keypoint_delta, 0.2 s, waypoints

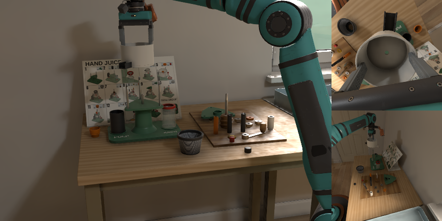R -109 147 1313, 0 100 0, -98 0 19, 92. Camera 505, -1 29 96, 100 3 0

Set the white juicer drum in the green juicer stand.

R506527550459501429541501574
